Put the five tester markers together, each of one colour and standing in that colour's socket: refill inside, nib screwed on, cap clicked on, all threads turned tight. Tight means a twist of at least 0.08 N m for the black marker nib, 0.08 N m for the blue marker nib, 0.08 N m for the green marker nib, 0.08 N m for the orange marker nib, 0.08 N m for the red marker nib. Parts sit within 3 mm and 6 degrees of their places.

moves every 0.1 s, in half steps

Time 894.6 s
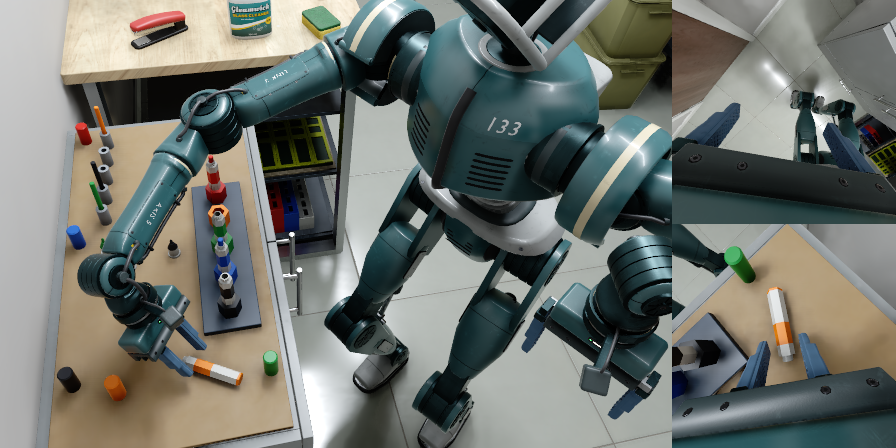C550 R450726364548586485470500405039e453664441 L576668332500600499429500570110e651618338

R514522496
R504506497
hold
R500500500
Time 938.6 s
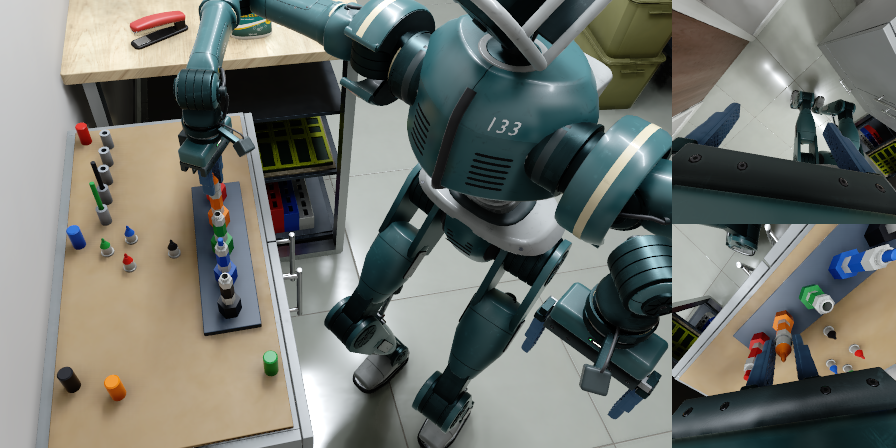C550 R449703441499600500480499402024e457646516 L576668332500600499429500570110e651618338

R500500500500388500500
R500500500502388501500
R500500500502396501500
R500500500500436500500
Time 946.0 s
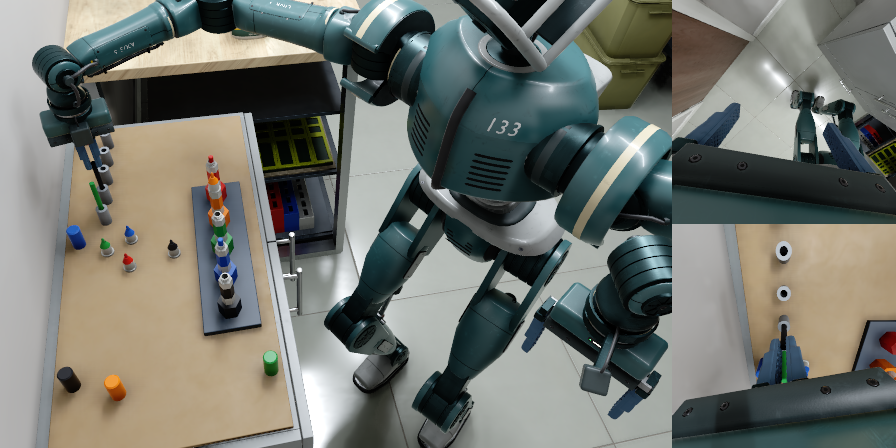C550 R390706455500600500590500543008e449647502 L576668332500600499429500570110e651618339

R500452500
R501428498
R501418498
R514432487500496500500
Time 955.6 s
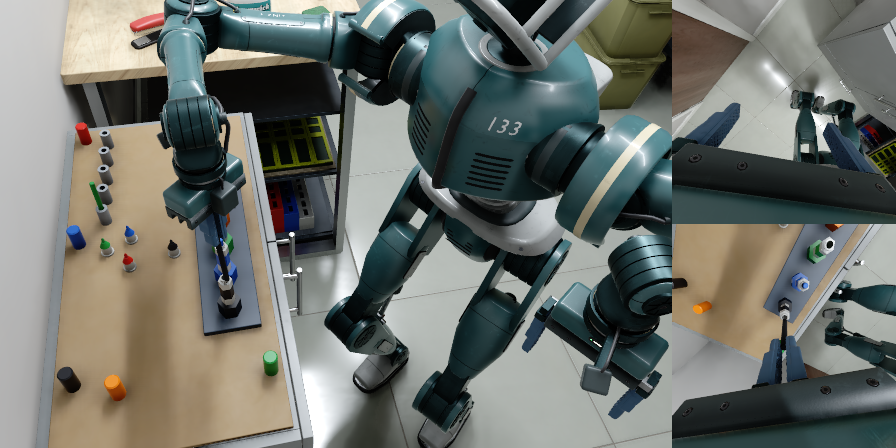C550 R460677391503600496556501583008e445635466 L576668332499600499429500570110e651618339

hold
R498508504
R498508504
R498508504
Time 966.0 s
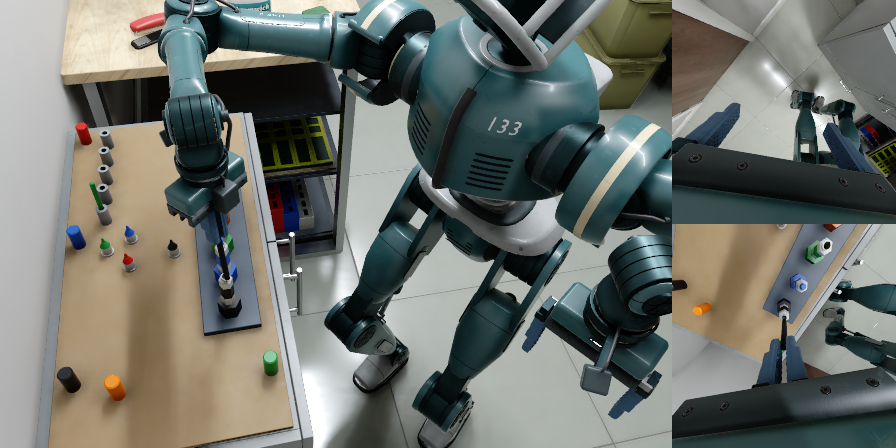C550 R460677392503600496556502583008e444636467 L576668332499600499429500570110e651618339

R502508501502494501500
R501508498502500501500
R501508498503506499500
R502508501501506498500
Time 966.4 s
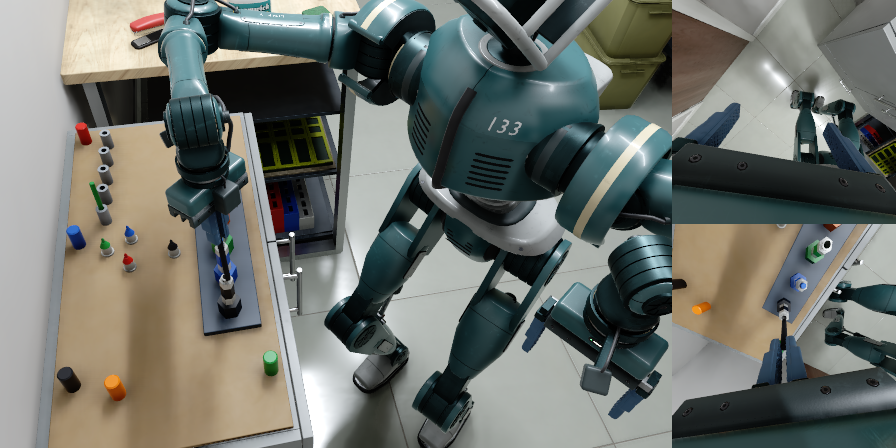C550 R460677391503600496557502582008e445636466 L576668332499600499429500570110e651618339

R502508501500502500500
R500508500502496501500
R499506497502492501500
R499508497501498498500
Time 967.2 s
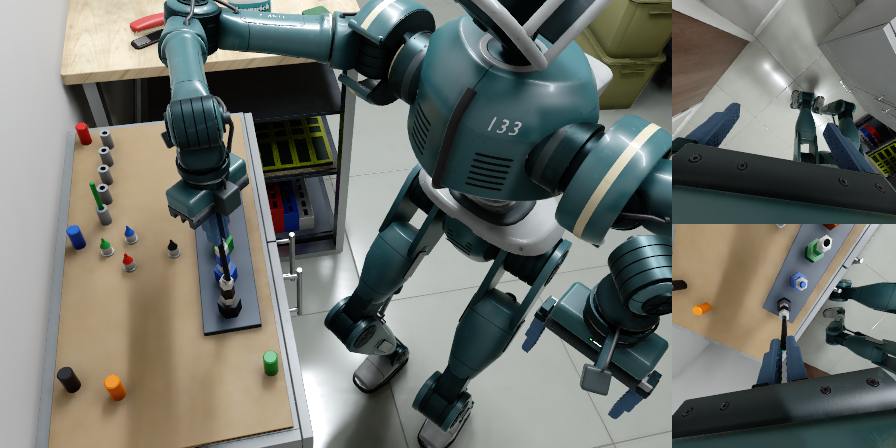C550 R461677391503600496557501582008e445636466 L576668332499600499429500570110e651618339

R496508498500492500500
hold
R496508498500502500500
R497506501500508500500
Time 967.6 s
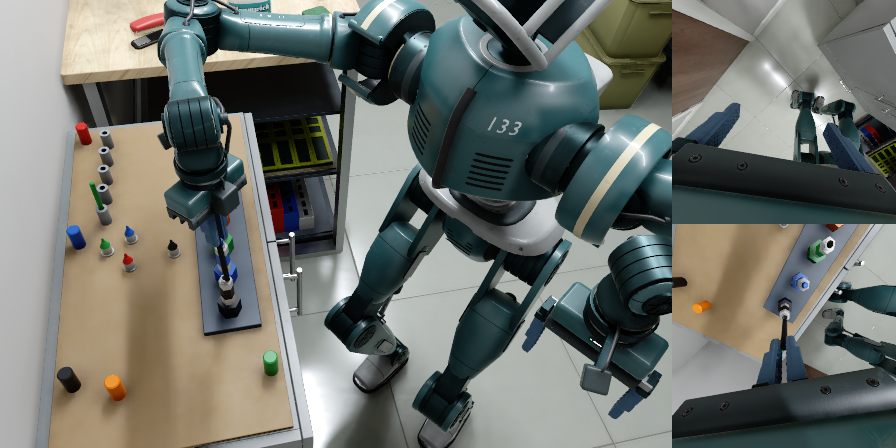C550 R460677390503600496556501583008e445636465 L576668332499600499429500570110e651618339

R497508501
R497508501500498500500
R496508503500492500500
R498508504
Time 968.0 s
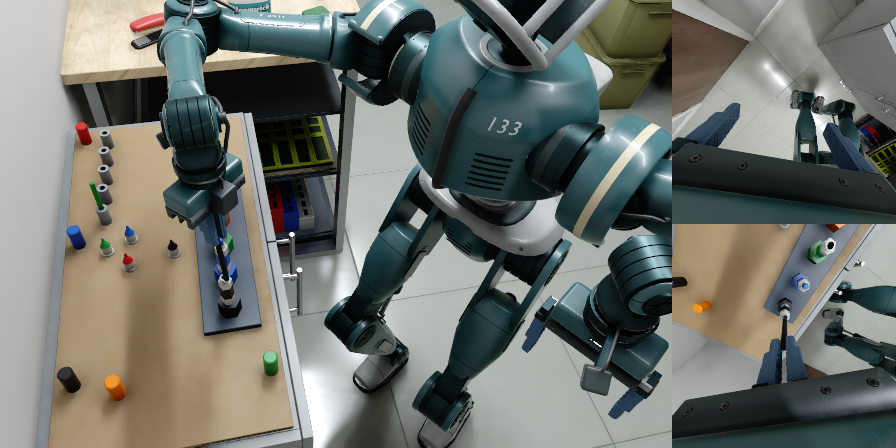C550 R460677391503600496555502584008e445636466 L576668332499600499429500570110e651618339

R499508502502502501500
R499506502502506501500
R498508504502506501500
R500508504500500500500
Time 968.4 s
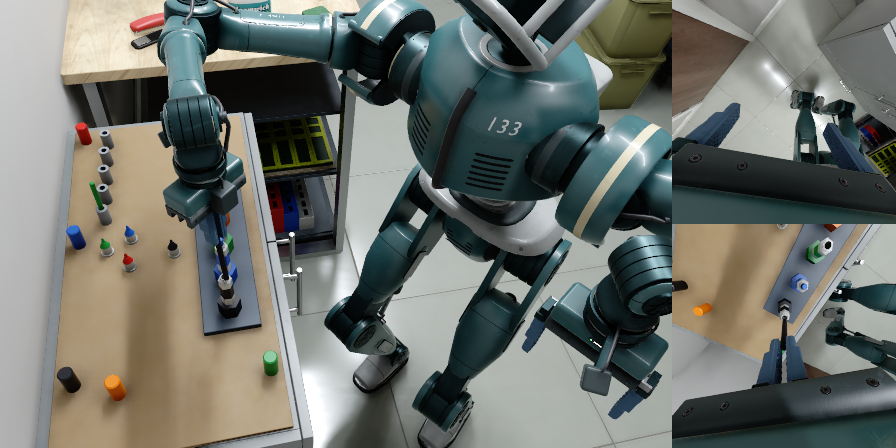C550 R460677391503600496557502582008e445636466 L576668332499600499429500570110e651618339

R500508504500494500500
R501508503502494501500
R499508502502500501500
R501508503502506501500
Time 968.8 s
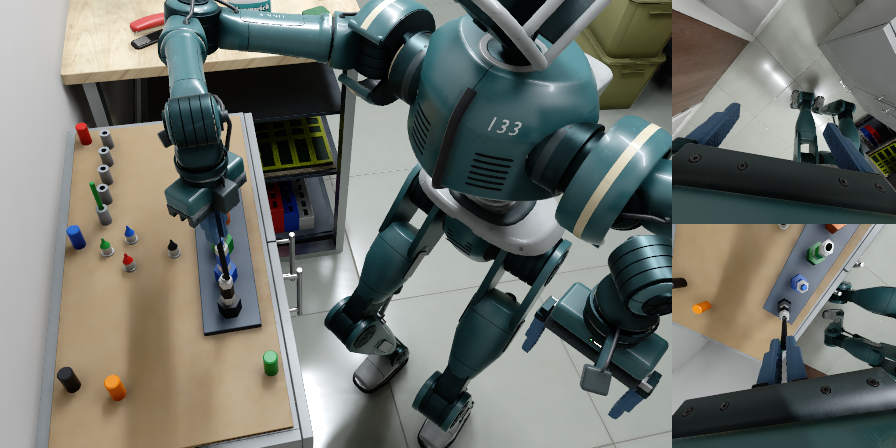C550 R460677392503600496556502583008e444636467 L576668332499600499429500570110e651618339

hold
R500508500
R500508500501502498500
hold
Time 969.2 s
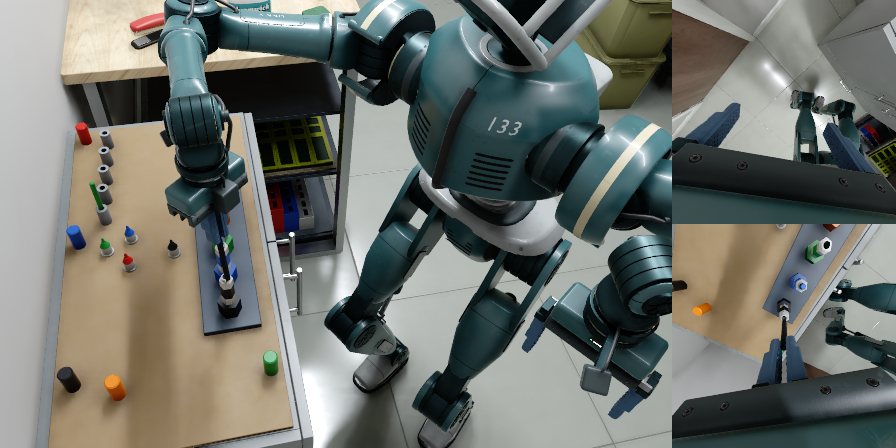C550 R460677392503600496557502582008e444636467 L576668332499600499429500570110e651618339

hold
R500496500508496507500
R501494498514496512500
hold
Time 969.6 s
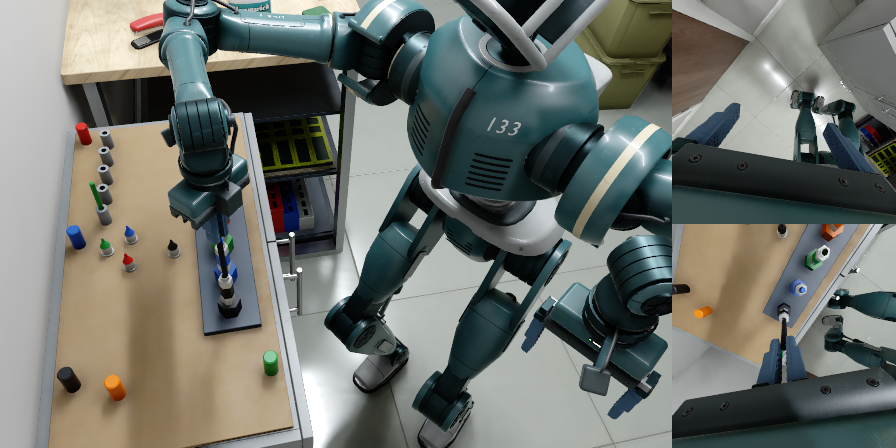C550 R460677391498600502556500583008e445635464 L576668332500600499429500570110e651618339

R500498500504500502500
hold
hold
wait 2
R498500499
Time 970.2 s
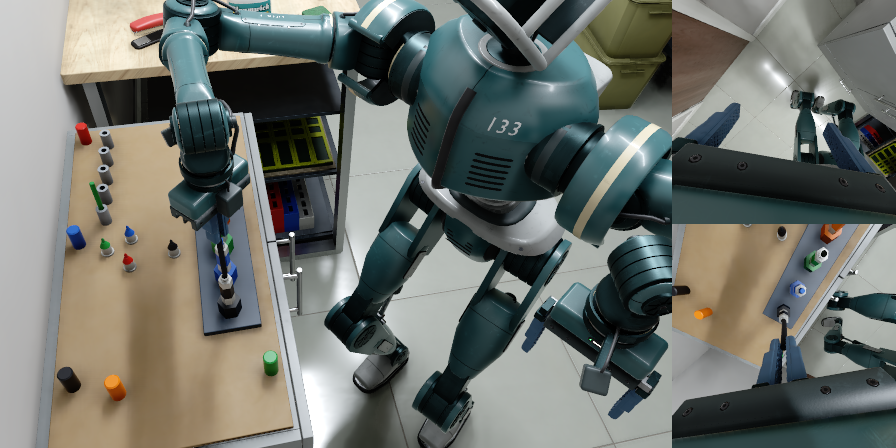C550 R460676391498600502556499583008e445634463 L576668332500600499429500570110e651618339

R499504497498500499500
R501510498
R500512500
R499508502
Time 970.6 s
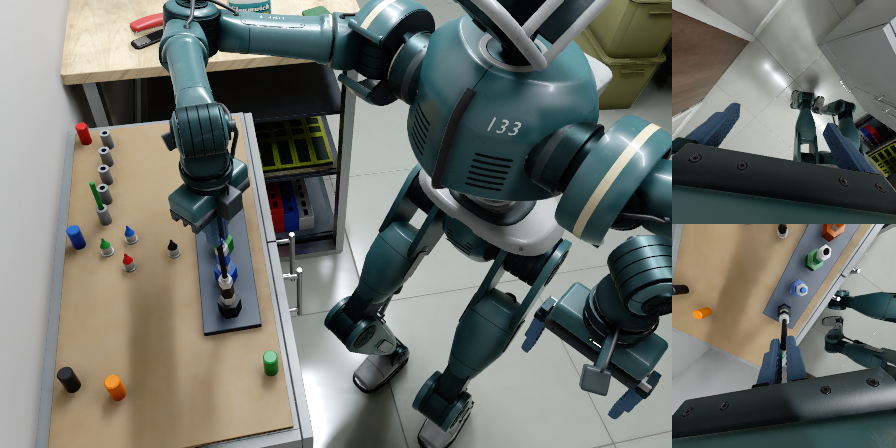C550 R460678391498600502556500583008e445635463 L576668332500600499429500570110e651618339

hold
R500500500
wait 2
R500522500
R500558500
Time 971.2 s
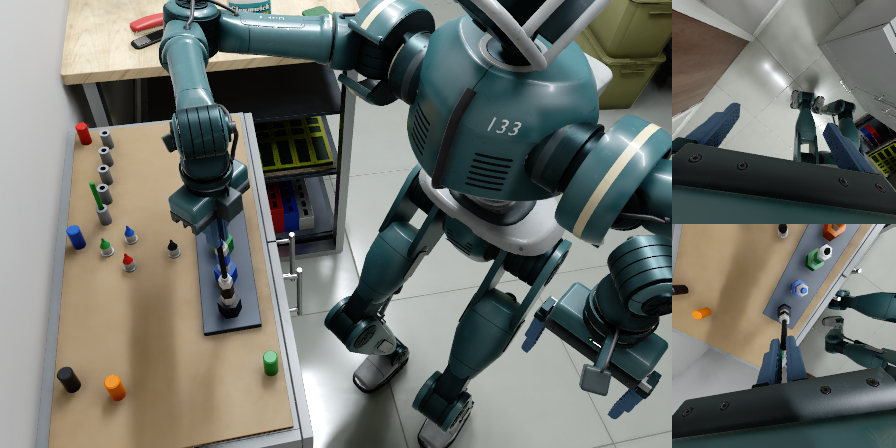C550 R460680391498600502556500583008e445636463 L576668332500600499429500570110e651618339

R500582500
R499592502
R499580502499500502500
R500554500
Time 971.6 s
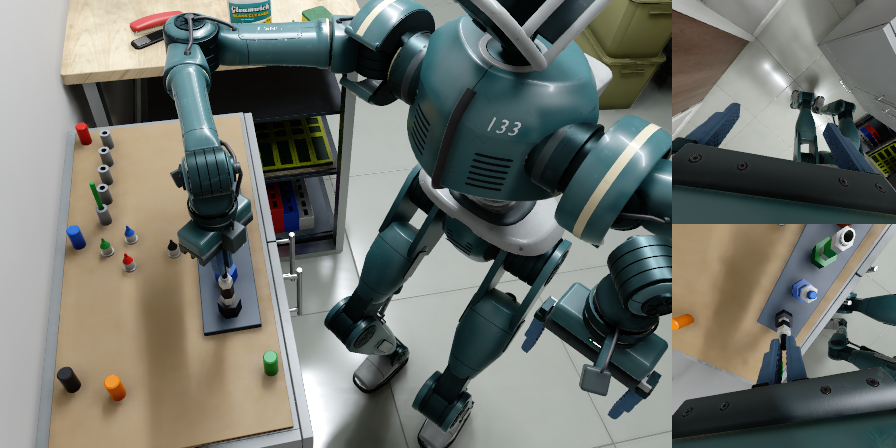C550 R460699391498600502556500583008e444644464 L576668332500600499429500570110e651618339

R500526500
R500510500
hold
hold
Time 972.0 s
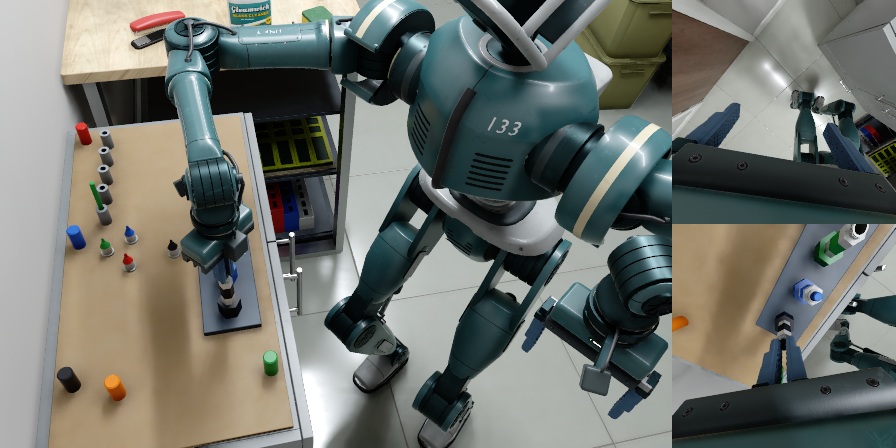C550 R460702391498600501556500583008e444646464 L576668332500600499429500570110e651618339

R500500500500500500532
hold
hold
hold
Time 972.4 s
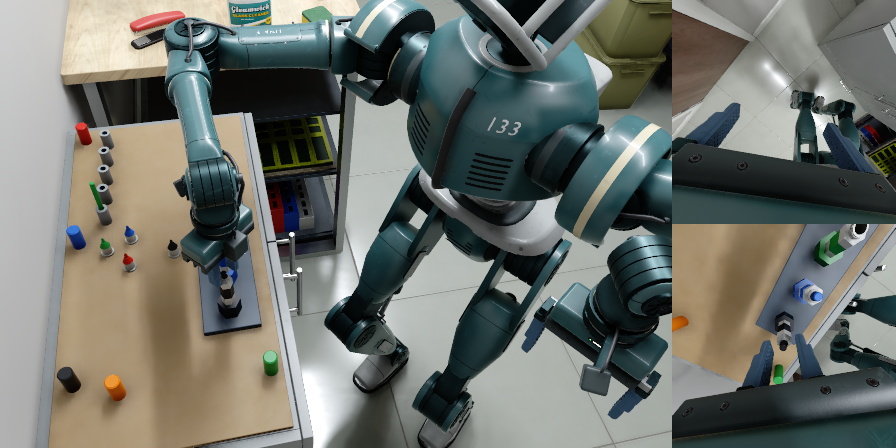C550 R460702391498600501556500583034e444646464 L576668332500600499429500570110e651618339

hold
hold
R500492500
R499466497498504499500
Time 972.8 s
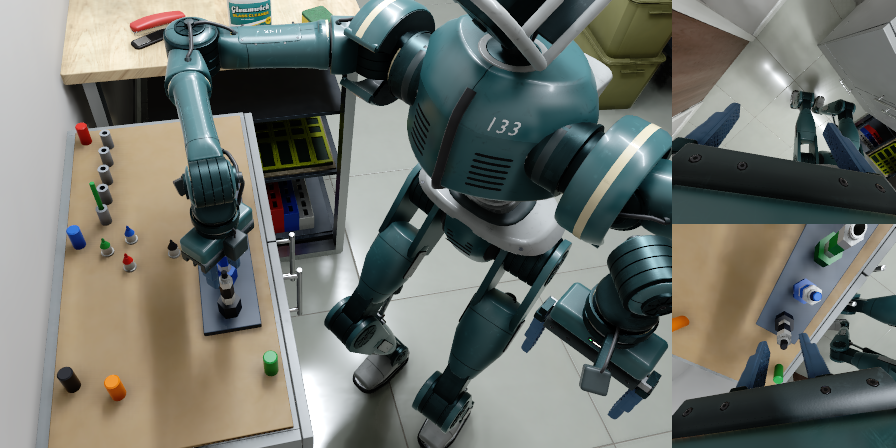C550 R460701391498600501556500583040e444646464 L576668332500600499429500570110e651618339

R495446493494510499500
R474464477488520496500
R450498457483530493500
R428528436477540492500e500518491
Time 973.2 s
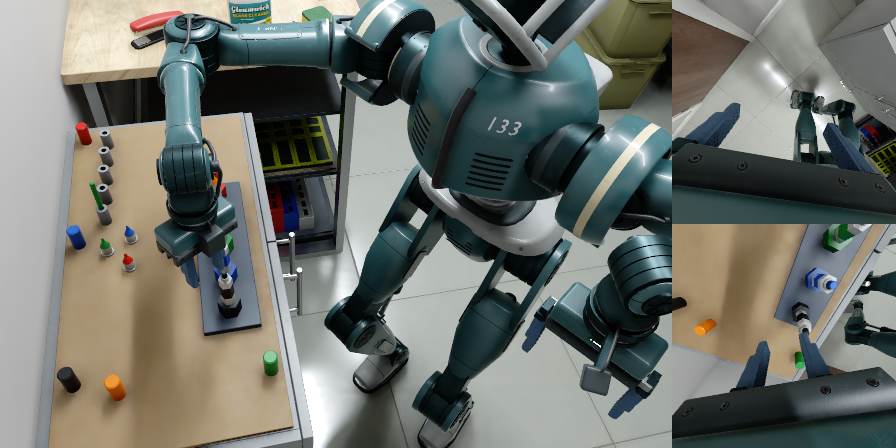C550 R452696384501600491571506571040e444644465 L576668332500600499429500570110e651618339

R412542423473546490500e502524483
R404546421474546486500
R402548420473546483500
R403548418473546483500
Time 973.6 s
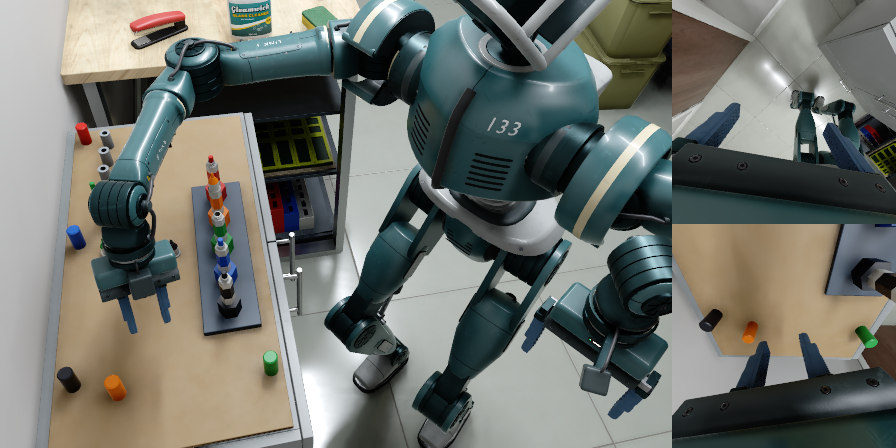C550 R431706367506595470591507540040e445651458 L576668332500600499429500570110e651618339

R409548424476544482500
R433546443481534485500
R456542463487522491500
R480524482493510496500
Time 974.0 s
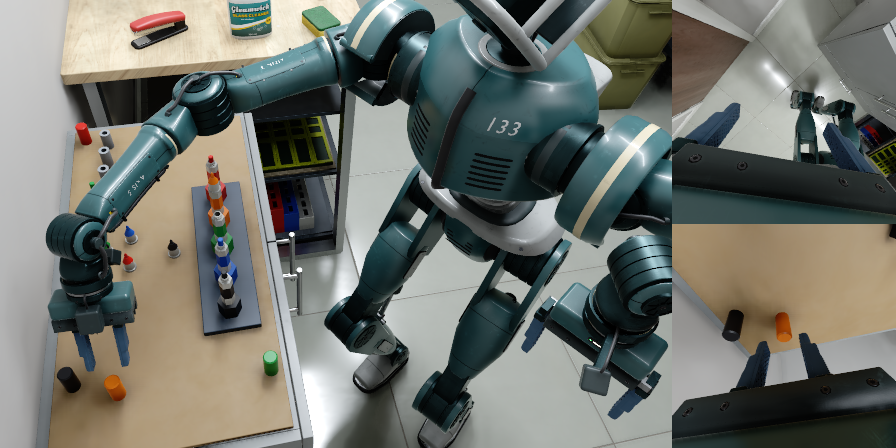C550 R419715356508590458598500519040e449659446 L575668332500600499429500570110e651618339

hold
hold
hold
R503524490
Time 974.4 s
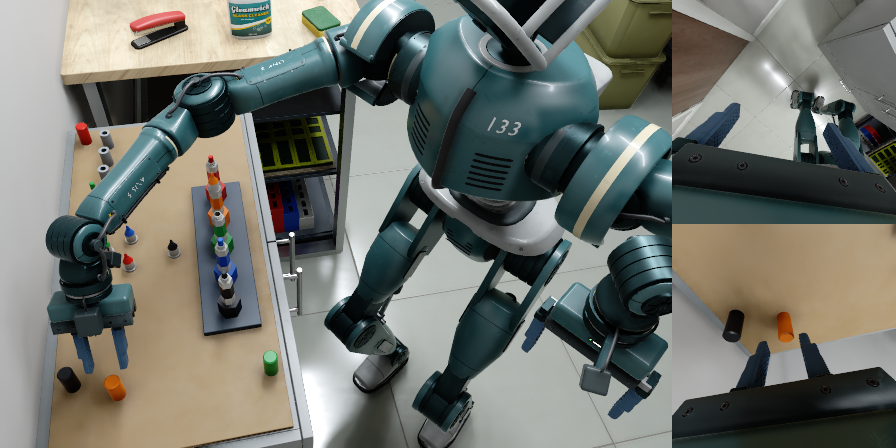C550 R419715355508590457598500518040e450659445 L576668332500600499429500570110e651618339

R508544481
R510550478
R505542482
R504524488
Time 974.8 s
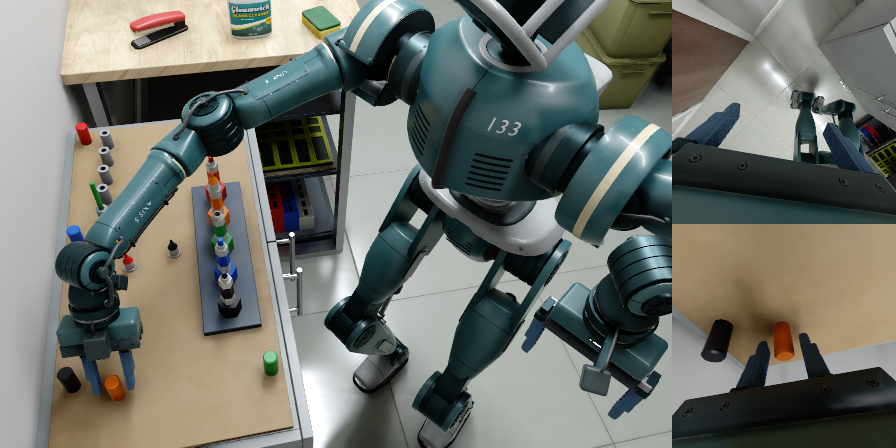C550 R420725351508590457598500518040e453664439 L576668332500600499429500570110e651618339

R500506496
hold
R500500500
R500500500500500500460
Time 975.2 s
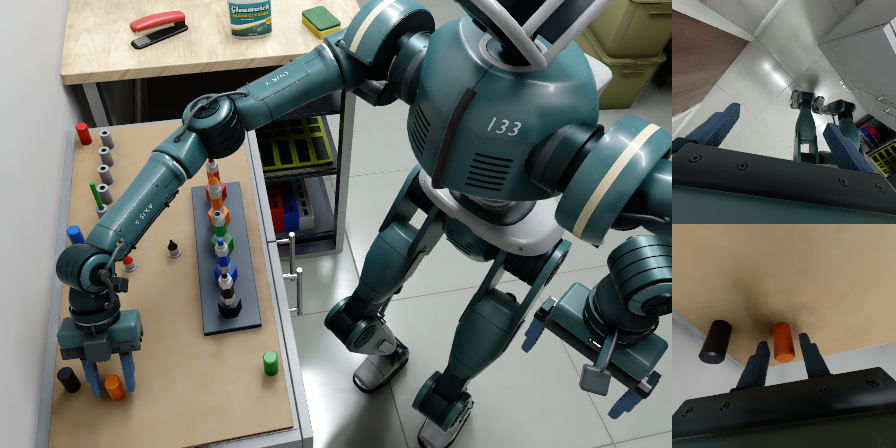C550 R420726351508590457598500518040e454664438 L576668332500600499429500570110e651618339

hold
hold
hold
hold
hold
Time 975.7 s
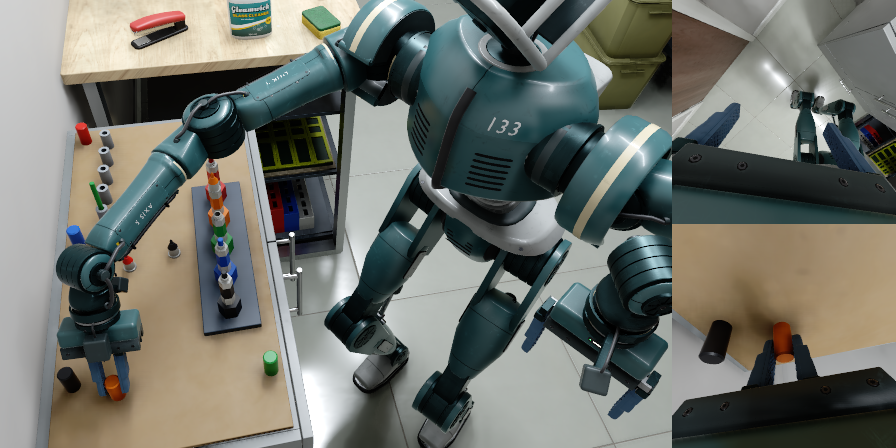C550 R420726351508590457598500518023e454664438 L576668332500600499429500570110e651618339

R502496501
R503480506502496501500
R506460522502490501500
R518452555504480502500
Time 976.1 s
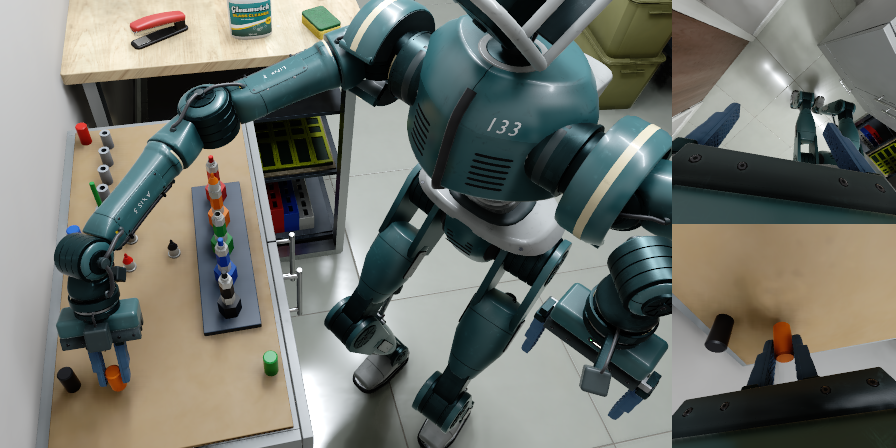C550 R421720354509591459597501524023e452662442 L576668332500600499429500570110e651618339

R531452590506470501500
R538450611506464501500
R541448618504462500500
R543446619505460498500
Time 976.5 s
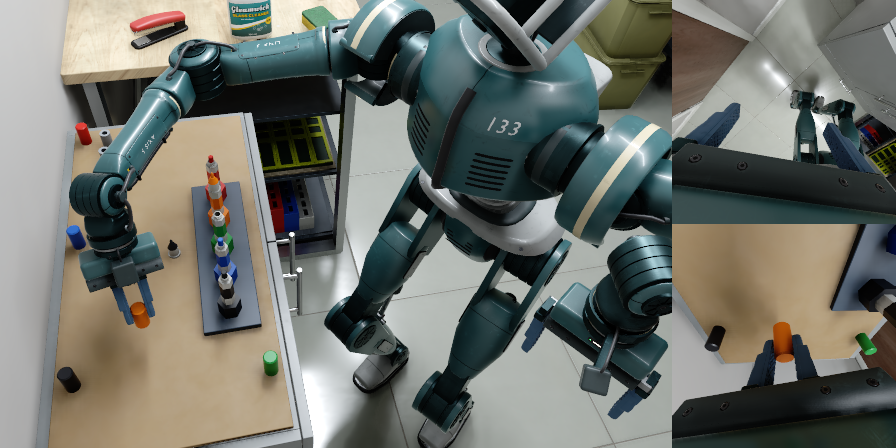C550 R429709378517592465588502548023e445657466 L576668332500600499429500570110e651618339

R544444621504458497500
R543446619502460496500
R542444620502460496500
R541444618502460496500
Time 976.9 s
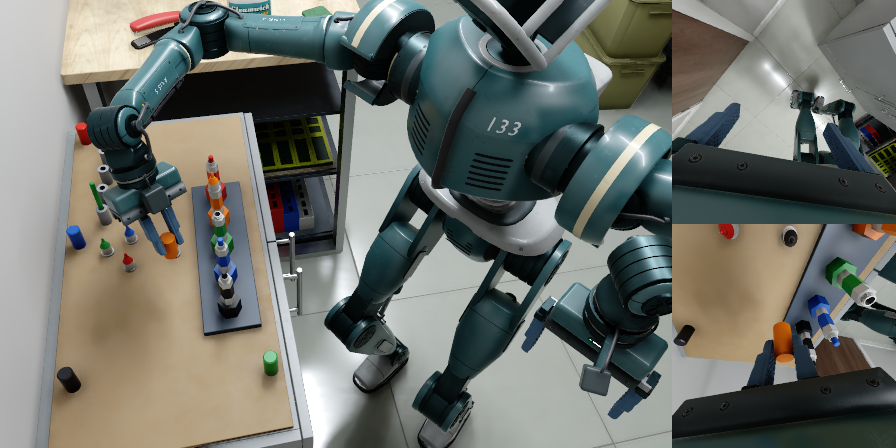C550 R438696405527592473569500572023e445652489 L576668332500600499429500570110e651618339

R542444620500460496500
R540444619498460495500
R540442619498460495500
R537452604498464495500
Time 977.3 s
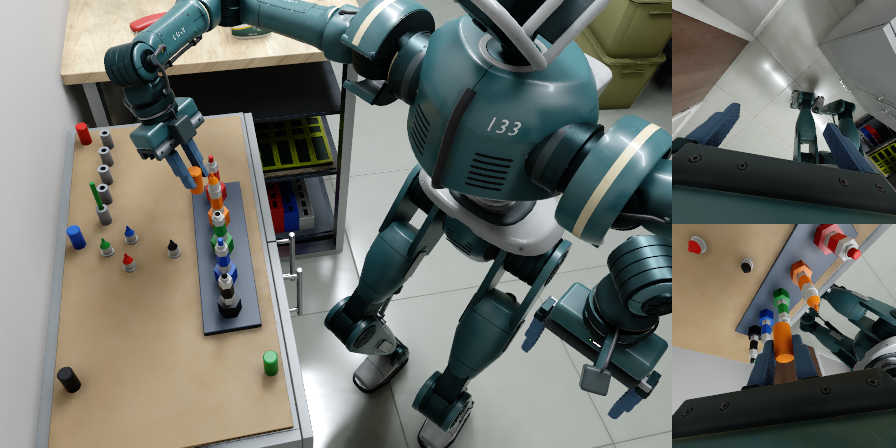C550 R447684431536592481546500589023e452648509 L576668332500600499429500570110e651618339

R530464587497470494500
R519496553498478495500
R506530522500488496500
R500530504
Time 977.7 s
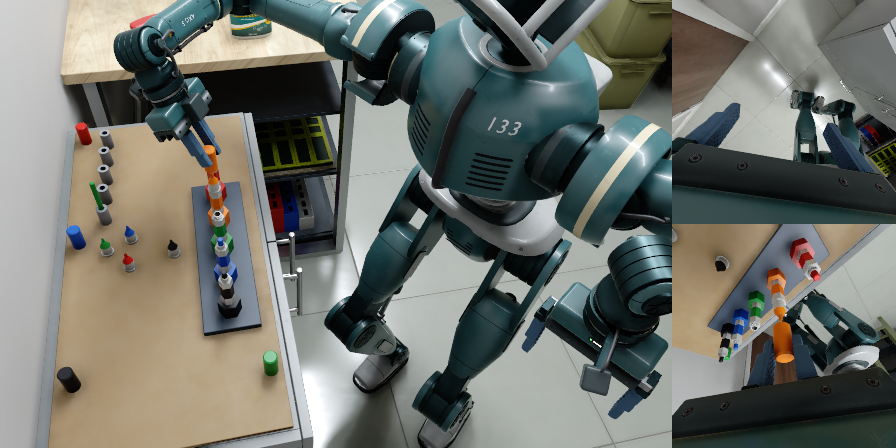C550 R450686440541590486533500594023e457647517 L576668332500600499429500570110e651618339

hold
R500500500499500502500
hold
R500502500
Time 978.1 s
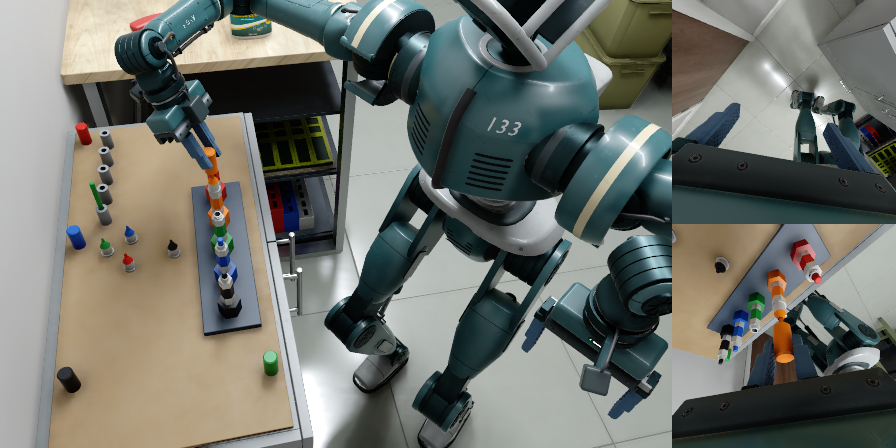C550 R450686440541590485533500594023e457647517 L576668332500600499429500570110e651618339

R500520500
R500540500498500499500
R500548500
R500546500
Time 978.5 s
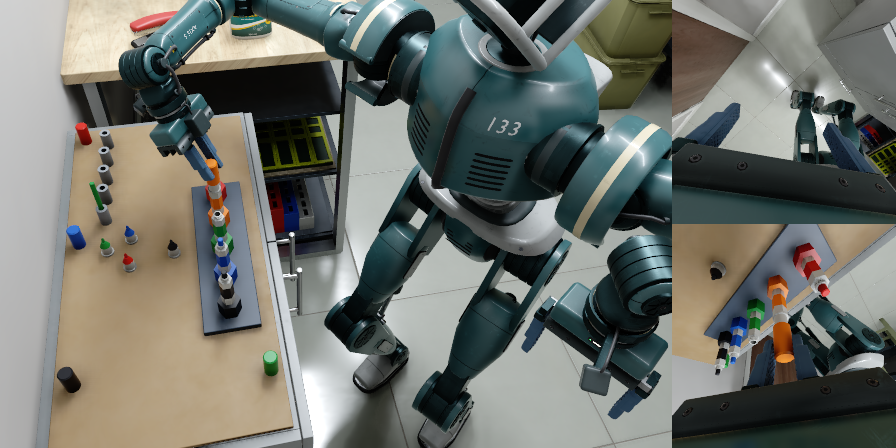C550 R450695440541590485533501594023e458648518 L576668332500600499429500570110e651618339

R500538500
R500530500
R500522500
R499528502
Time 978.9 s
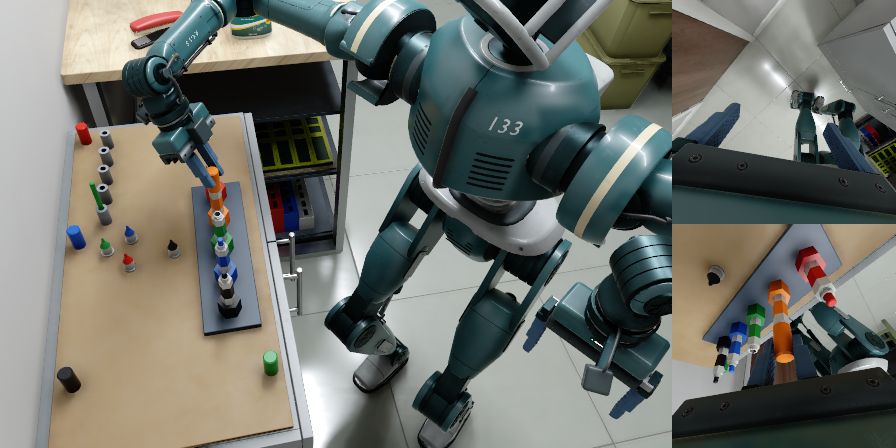C550 R450698440541590484533501594023e458648518 L576668332499600499429500570110e651618339

R499526502502500501500
hold
R502514501502496501500
R502502501502490501500
R502498501
